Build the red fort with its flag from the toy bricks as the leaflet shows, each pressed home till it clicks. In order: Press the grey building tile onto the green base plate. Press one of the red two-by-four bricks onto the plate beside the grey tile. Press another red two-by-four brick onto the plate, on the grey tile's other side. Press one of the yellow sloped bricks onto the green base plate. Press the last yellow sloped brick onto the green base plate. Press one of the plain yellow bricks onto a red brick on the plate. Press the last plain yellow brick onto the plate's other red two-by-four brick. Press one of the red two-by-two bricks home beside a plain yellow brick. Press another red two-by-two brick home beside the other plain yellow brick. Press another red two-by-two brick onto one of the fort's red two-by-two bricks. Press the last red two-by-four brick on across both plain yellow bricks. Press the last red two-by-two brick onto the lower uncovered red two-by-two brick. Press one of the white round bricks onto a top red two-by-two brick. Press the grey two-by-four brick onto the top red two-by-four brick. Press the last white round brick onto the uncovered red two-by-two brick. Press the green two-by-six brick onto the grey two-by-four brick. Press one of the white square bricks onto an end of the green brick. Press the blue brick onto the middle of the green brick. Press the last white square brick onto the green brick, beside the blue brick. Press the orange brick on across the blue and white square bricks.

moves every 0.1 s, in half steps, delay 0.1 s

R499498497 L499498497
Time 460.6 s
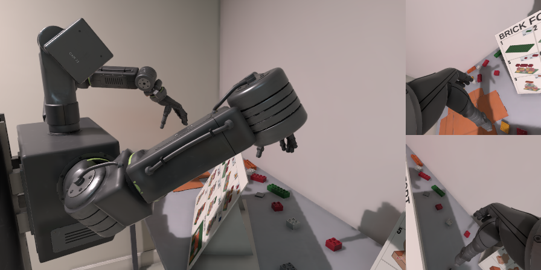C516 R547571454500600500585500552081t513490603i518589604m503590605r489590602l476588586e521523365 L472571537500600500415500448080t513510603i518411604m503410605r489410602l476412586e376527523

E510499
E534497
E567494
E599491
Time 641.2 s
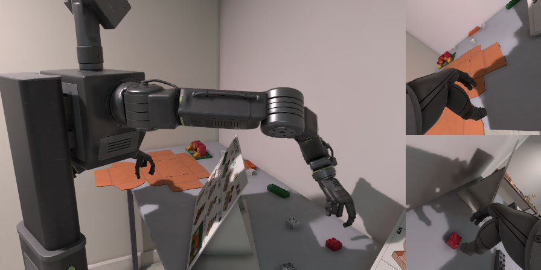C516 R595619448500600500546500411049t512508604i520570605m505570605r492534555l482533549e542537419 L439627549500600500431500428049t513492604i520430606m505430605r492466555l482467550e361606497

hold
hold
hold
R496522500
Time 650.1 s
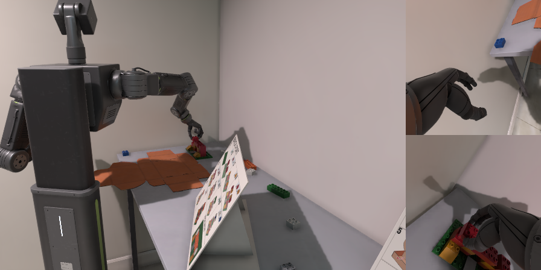C516 R489625677501600500594500533027t512519604i521558605m505558605r491536547l482535543e480542604 L347627626500600500483500401049t513492604i520430606m505430605r492466555l482467550e311605539

R498510500500502498500
hold
R500504498
R500504498
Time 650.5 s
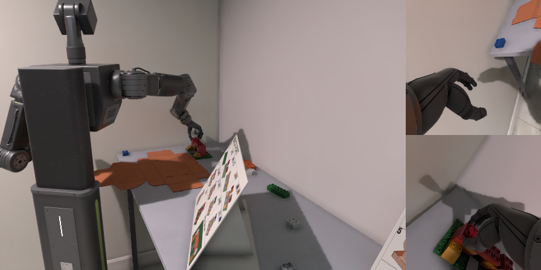C516 R489627678501600500595499532027t512519604i521558605m505558605r491536547l482535543e479544605 L347627627500600500483500401049t513492604i520430606m505430605r492466555l482467550e311605539

R500504498
hold
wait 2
R500506496t503525492i498487496m499488495
R500508496t505537484i497480493m499482492
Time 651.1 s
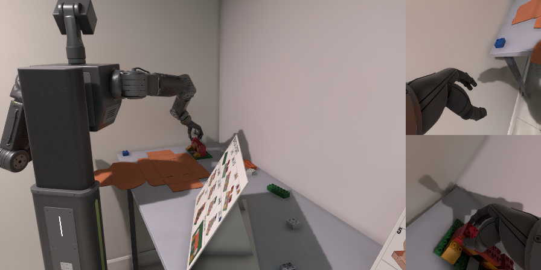C516 R489627678502600500595499532027t512519604i521558605m505558605r491536547l482535543e478544605 L347627626500600500483500401049t513492604i520430606m505430605r492466555l482467550e311605539

R500512496t505539482m499481491
R500514498i497479492
R500518498
R500522498
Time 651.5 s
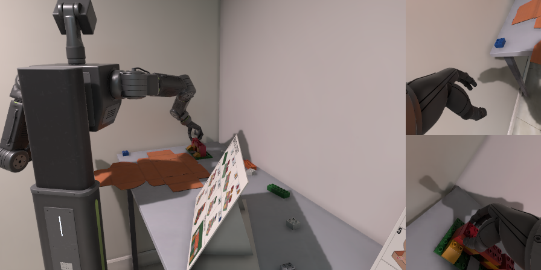C516 R489628678502600500595498532025t512520604i520557605m504557604r491536547l482535543e478545605 L347627626500600500483500401049t513492604i520430606m505430605r492466555l482467550e311605539

hold
R500516496
hold
hold
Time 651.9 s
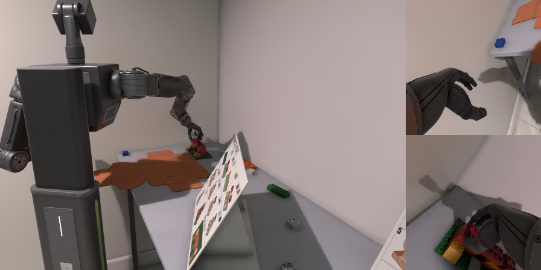C516 R489628678502600500595498532025t512520604i520557605m503557604r491536547l482535543e477546606 L347627626500600500483500401049t513492604i520430606m505430605r492466555l482467550e311605540

R500510496498500500500t504531488i498484495m501486495
R500504496t501511498i499494499m501495499
R500500496t500499500i500501500m499500500
R500500498t500499500i500501500m499501500
R500498498t500499500i500502500m499502500
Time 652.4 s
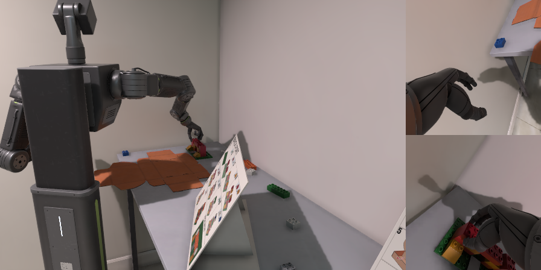C516 R489628678502600499595499532028t512518604i520559605m504559605r491536547l482535543e478546606 L347627627500600500483500401049t513492604i520430606m505430605r492466555l482467550e311606540

R500492496t500499500i500502500m500502500
R502470494t500494500i500506500m500506500r500499501l500500501
R510446490t500489500i500510500m501511500r500499504l500499503
R539440475500496500500t500492500m501509500r500499503
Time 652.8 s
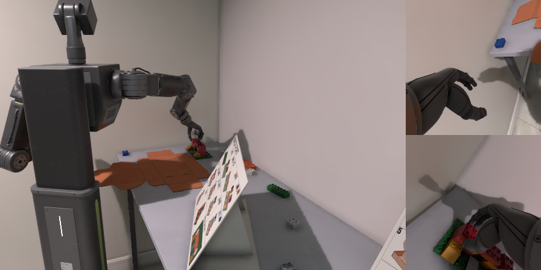C516 R489626677502600499595499532036t512514604i520563605m503563605r491535548l482535543e479545605 L347627627500600500483500401049t513492604i520430606m505430605r492466555l482467550e311605539

R571448458500494502500i500505500m502505500r500499505l501499505
R599476442500492502500t501500500r500499504
R614502435502492502500r500499504l501499503e576502426
R620520431500492502500r500500502
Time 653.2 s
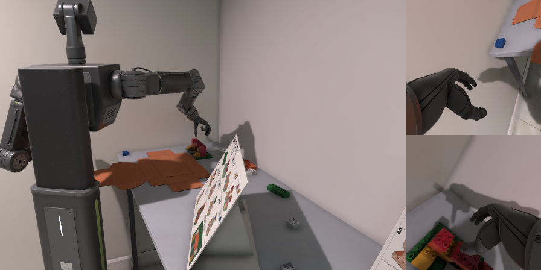C516 R501619671501600500593499535049t512508604i520569605m505570605r491534553l482533549e488539598 L347627626500600500483500401049t513492604i520430606m505430605r492466555l482467550e311605539

R620528431500492502500r500500502l500500501
R616534433500492500500r500500501
R606542437502494500500
R579546452502494500500
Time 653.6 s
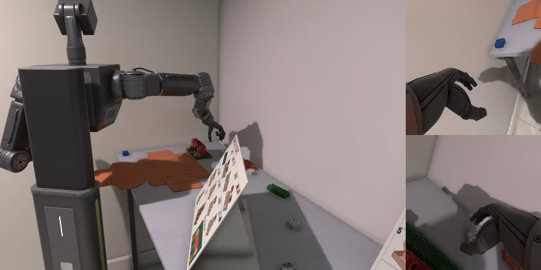C516 R520624660500600500592500540048t513509604i520569605m505570605r492534555l482533550e499541586 L347627626500600500483500401049t513492604i520430606m505430605r492466555l482467550e311606539

R551548467
R524536485
hold
hold
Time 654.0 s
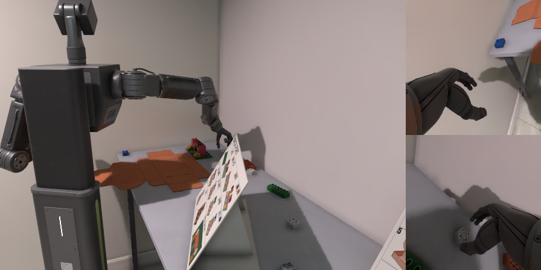C516 R529631655500600500591500542048t513509604i520569605m505570605r492534555l482533550e501545582 L347627626500600500483500401049t513492604i520430606m505430605r492466555l482467550e311606540

hold
hold
R498514498500498500500t500505500i500495500m500495500
R498528498500496500500
R498538498t500505500i500495500
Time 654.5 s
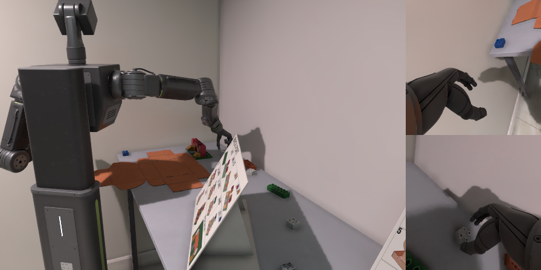C516 R529633655500600500591500542044t513510605i520567605m505568605r492534555l482533550e500546582 L347627626500600500483500401049t513492604i520430606m505430605r492466555l482467550e311606540

R498538498t500504500i500495500m500496500e484520518
R498526498500498498500t500504500i500495500m500496500
Rt500504500i500495500m500496500
Rt500504500i500495500m500496500
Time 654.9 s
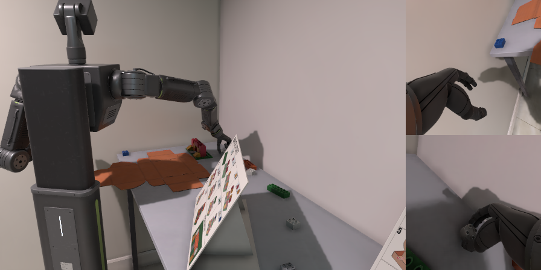C516 R529639655500600500590500544034t513516605i520561605m505562605r492534555l482533550e498549584 L347627627500600500483500401049t513492604i520430606m505430605r492466555l482467550e311606539

Rt500504500i500495500m500496500
Rt500504500i500494500m500496500
Rt500499500i500499500m500496501
Rm500496501
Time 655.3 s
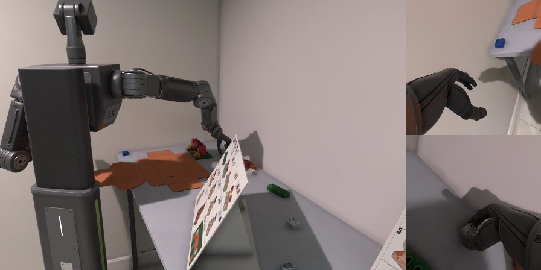C516 R529639655500600500590500544028t513518605i520557606m505558605r492534555l482533550e498550585 L347627626500600500483500401049t513492604i520430606m505430605r492466555l482467550e311605539

Rt500505499i499496499m500499500
Rt501513497i499493498m500498498r500500498l500500499
Rt501515497i499493498m500498498l501500498
Rt501513497m500497498r500500497
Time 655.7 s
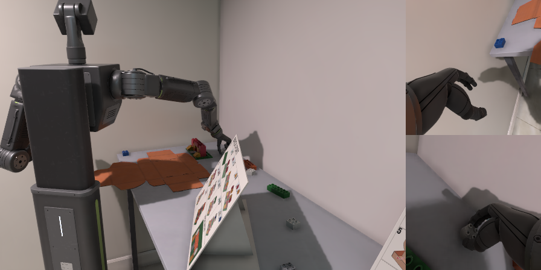C516 R529639655500600500590500544026t513518604i520556605m505557605r492534554l482533549e498550585 L347627626500600500483500401049t513492604i520430606m505430605r492466555l482467550e311606539

Rt501512498m500496499l501500498
Ri499492499r500500498l500500498
Rr500500498l500500498
Ri499492498m500495498r500500498l500500498
